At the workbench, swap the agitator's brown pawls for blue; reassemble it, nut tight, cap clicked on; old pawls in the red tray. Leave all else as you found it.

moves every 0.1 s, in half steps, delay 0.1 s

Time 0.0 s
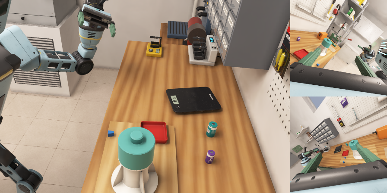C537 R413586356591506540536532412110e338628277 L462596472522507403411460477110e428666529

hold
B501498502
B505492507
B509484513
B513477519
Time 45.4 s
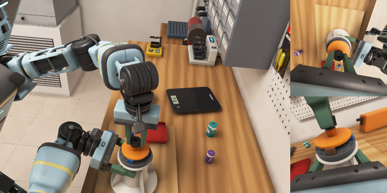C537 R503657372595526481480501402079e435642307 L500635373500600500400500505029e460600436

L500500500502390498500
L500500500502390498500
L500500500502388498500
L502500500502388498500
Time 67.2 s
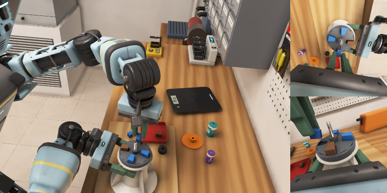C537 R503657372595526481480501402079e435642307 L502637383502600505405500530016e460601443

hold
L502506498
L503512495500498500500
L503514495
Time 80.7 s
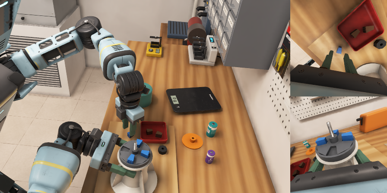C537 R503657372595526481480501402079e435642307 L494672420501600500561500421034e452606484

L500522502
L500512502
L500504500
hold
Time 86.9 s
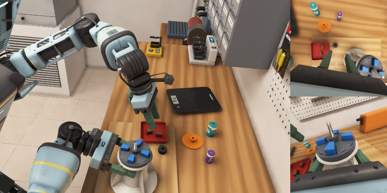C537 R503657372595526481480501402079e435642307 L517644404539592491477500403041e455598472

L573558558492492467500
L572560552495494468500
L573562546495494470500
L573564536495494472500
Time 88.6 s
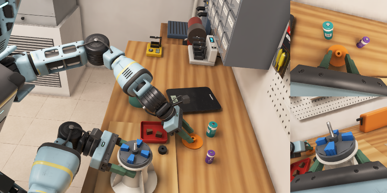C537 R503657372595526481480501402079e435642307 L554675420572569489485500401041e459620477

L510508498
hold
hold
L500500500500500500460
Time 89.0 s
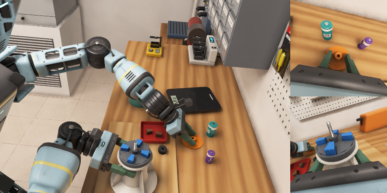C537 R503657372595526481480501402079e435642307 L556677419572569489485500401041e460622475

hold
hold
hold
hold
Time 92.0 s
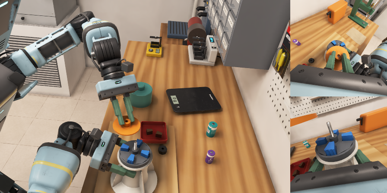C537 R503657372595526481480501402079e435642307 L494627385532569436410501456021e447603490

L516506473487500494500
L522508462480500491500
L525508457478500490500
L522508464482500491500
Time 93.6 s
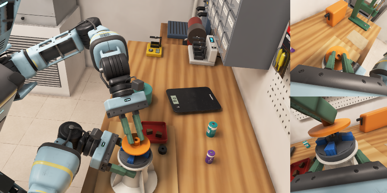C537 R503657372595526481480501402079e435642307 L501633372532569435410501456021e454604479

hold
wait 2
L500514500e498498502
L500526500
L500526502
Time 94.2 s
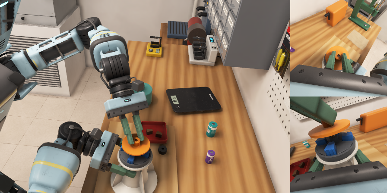C537 R503657372595526481480501402079e435642307 L501634372532569435410501456021e454604479

L500520502500500500521
hold
hold
hold
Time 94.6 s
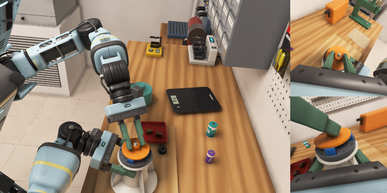C537 R503657372595526481480501402079e435642307 L501638373532569435410501456036e454605479

hold
hold
L494486513
L491474530503498504500
L507478552508490513500
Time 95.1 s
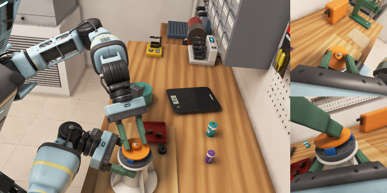C537 R503657372595526481480501402079e435642307 L501637374532569435410501456042e454605480

L528490566516484524500
L542510564523480528500
L550526554526478530503
L553536546527476530500e516490455
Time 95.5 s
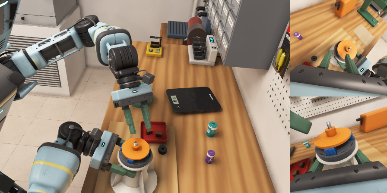C537 R503657372595526481480501402079e435642307 L505635386527580446416493446042e452603482

L552542542527476528500e517488446
L550544540529474525500e520494440
L547546537528472523500
L544554533530472521500
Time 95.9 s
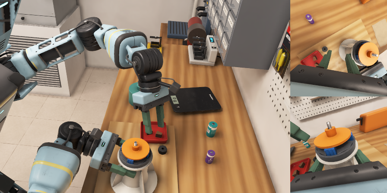C537 R503657372595526481480501402079e435642307 L515643395517592465427488432045e457601470

L540562530532472519500
L526570524529474517500
L513576516527478514500
L504566510518484509500
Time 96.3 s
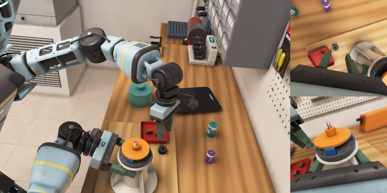C537 R503657372595526481480501402079e435642307 L524657402504600492447495415045e462606455

L500546502
L500522502502498500500
L500506500
hold
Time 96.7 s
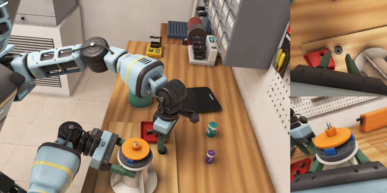C537 R503657372595526481480501402079e435642307 L525668404500600500454500411045e463611450

L500500500
L500504500
L498518500
L498532502
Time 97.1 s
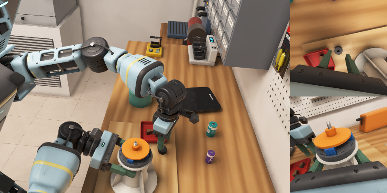C537 R503657372595526481480501402079e435642307 L525668403501600500454500411045e463611450

L498536502
L498530500
L498526500
L500522502
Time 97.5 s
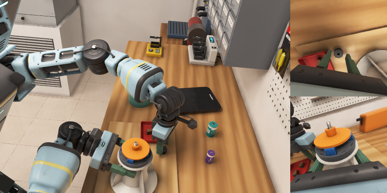C537 R503657372595526481480501402079e435642307 L524674404501600500454500411045e464614451

L500512500
hold
hold
L500500500500500500460
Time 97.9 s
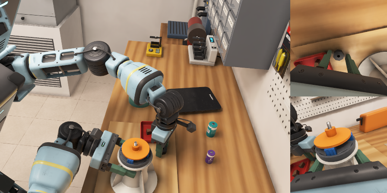C537 R503657372595526481480501402079e435642307 L524678404501600500454500411045e464615452

L500500500500500500460
L500500500500500500462
hold
hold
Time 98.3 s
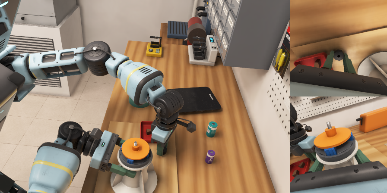C537 R503657372595526481480501402079e435642307 L524678404501600500454500411029e464615452

hold
L500476500500498500500
L500448498500490500500
L494422489500468500500
L484410478500444500500e487446482
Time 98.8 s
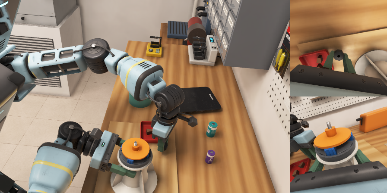C537 R503657372595526481480501402079e435642307 L524670403501600500460500409029e464613452

L476404468500428500500
L473406462502418502500
L470412456500412502500
L467418453500410500500
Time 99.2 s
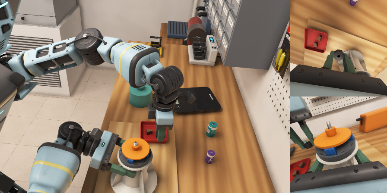C537 R503657372595526481480501402079e435642307 L519650396500600501515501401029e460601446

L465422453500412500500
L463424450500410500500
L460426446502410500500
L457430440502414500500
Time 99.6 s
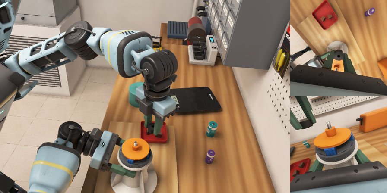C537 R503657372595526481480501402079e435642307 L510632385500600500574500432029e456592438

L454444435500420500500
L452466435500430498500e471472452
L468502457500450500500
L486528480500472500500
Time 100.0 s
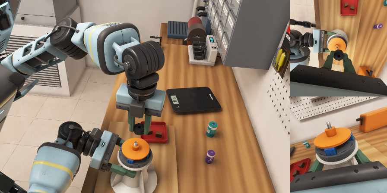C537 R503657372595526481480501402079e435642307 L500622371501600501598499481029e450585426

L497528496498488500500
hold
hold
hold
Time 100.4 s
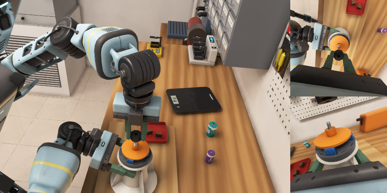C537 R503657372595526481480501402079e435642307 L500626370500600500600500490029e449585427

L500506502508500501500
L501512506514500500500
L501518506520500499500
L501518508524500498500
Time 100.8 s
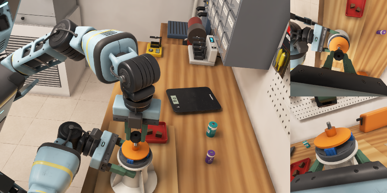C537 R503657372595526481480501402079e435642307 L500628371500600507600500490029e449586424

L499518506520500499500
L499514504514500500500
L501512504508500499500
L500514502504500499500
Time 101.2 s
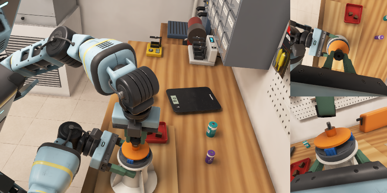C537 R503657372595526481480501402079e435642307 L500632372501598521600501490029e449588418

L501510506
L501506508498500500500
L501502506488500502500
L501504506478500504500
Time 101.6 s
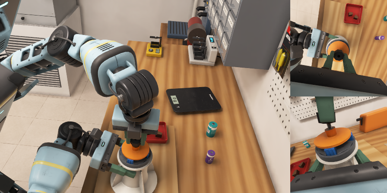C537 R503657372595526481480501402079e435642307 L500633373501598520600501490029e449588419

L501506504472500503500
L500508502474500502500
L500510502486500502500
hold
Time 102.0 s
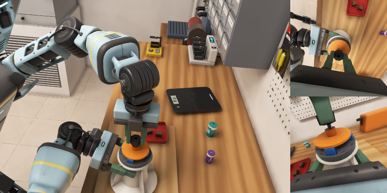C537 R503657372595526481480501402079e435642307 L500634373499600501600501490029e451586431

L500502500500500500500
hold
hold
L500500500500544500500
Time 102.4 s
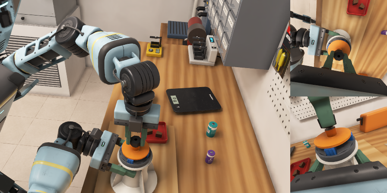C537 R503657372595526481480501402079e435642307 L500635373499600501600501490029e452586432

L500500500498588500500
L500500500498606502500
L500500500500608502500
L500500500500610500500e507508503
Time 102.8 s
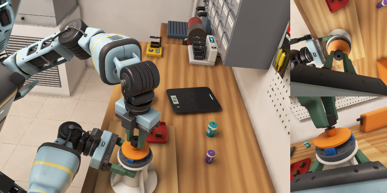C537 R503657372595526481480501402079e435642307 L500635373499600501574501433029e453589433

L502500500498610500500
L502500500498610500500
L502502500498610500500
L502500498498612500500
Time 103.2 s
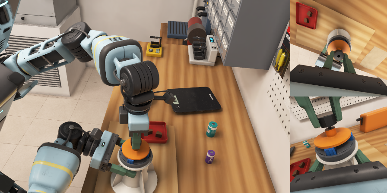C537 R503657372595526481480501402079e435642307 L500635373499600501501501400029e455591434

L502500498498612502500
L502500498498610502500e502508500
L500500498498610500500
L500500498498612500500
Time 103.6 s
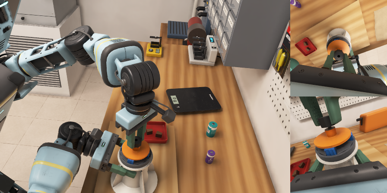C537 R503657372595526481480501402079e435642307 L500635373499600501426500433029e457594434

L499500496498612500500
L499500496498610502500
L499500496498610502500
L497500496498612502500
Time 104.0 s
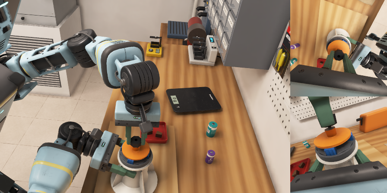C537 R503657372595526481480501402079e435642307 L500635374499600501400499510029e458597435

L497500496498612500500
L497500496498610502500e500506502
L497500496498610502500
L497500496498612502500
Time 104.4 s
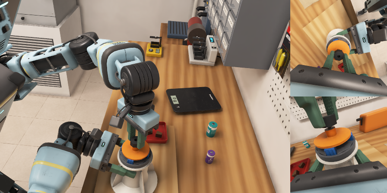C537 R503657372595526481480501402079e435642307 L500635373500600501441499580029e459599435

L496500499498612502500
L496500499498612502500
L496500499498610502500
L498500498500604502500
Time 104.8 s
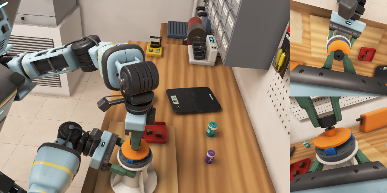C537 R503657372595526481480501402079e435642307 L500635373500600500521500598029e460601435

L498500498500590502511
L498500498500554502500
L498500500500520500500
hold
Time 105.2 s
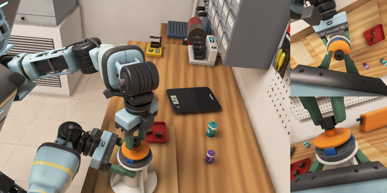C537 R503657372595526481480501402079e435642307 L500635373499600501568500574040e460603434

L500500502500494500500e498492500
L500500500500460500500
L500500500500424500500
L500500500500404500500
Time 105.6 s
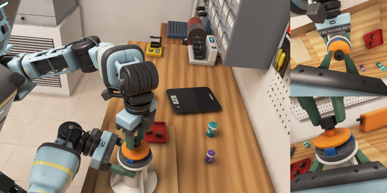C537 R503657372595526481480501402079e435642307 L500635373499600501552500586040e460602435

L502500500502394500500
L502500500502390500500
L500500500502390498500
L500500502500388498500e497486505
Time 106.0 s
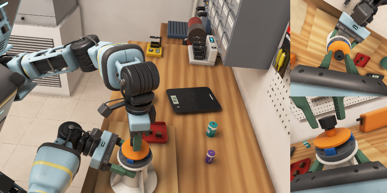C537 R503657372595526481480501402079e435642307 L500635373499600501475499597040e459601434

L500502500500388498500
L500500500500390500500
L500500500502390500500
L500500500502390500500
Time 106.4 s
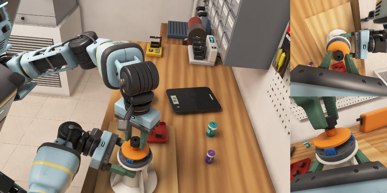C537 R503657372595526481480501402079e435642307 L500635373499600501411499546040e459598435

L500502500502390498500e494486501
L500500500500388498500
L500498500500388498500
L500502502502390500500
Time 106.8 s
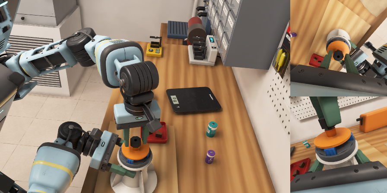C537 R503657372595526481480501402079e435642307 L500635373499600500407500464040e458596435

L500500500502390500500
L502500500502390498500e491484495
L500500500502390498500
L500500500500390500500
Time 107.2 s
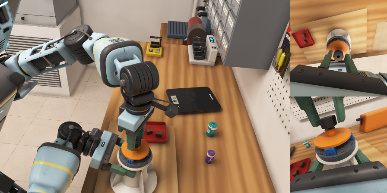C537 R503657372595526481480501402079e435642307 L500635373500600501464501407040e456593434

L500500500500388500500
L500500500502388498500
L500500500502390498500e489482494
L500500502502390500500
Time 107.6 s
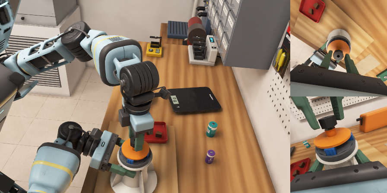C537 R503657372595526481480501402079e435642307 L500635373500600501545501411040e455591434

L502500502502390500500
L502500500502390498500
L500500500500394498500
L500500500500412500500
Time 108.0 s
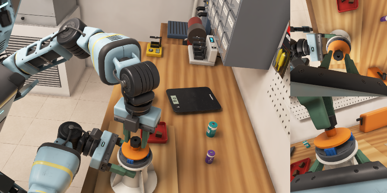C537 R503657372595526481480501402079e435642307 L500635373500600501596501473040e453588432

L500502502500438500500
L500500500500468500500
L500498500500490500500
L500500500
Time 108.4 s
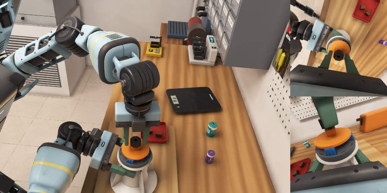C537 R503657372595526481480501402079e435642307 L500635373499600500599501512040e452586432

L500502500500500500460
hold
hold
L500500500
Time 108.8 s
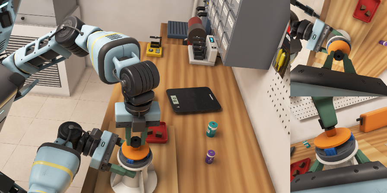C537 R503657372595526481480501402079e435642307 L500635373499600500599501512029e451586432

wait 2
L500500500500540500500e500500500
L500500500500580500500
L500500500498598502500
L500500500498606502500
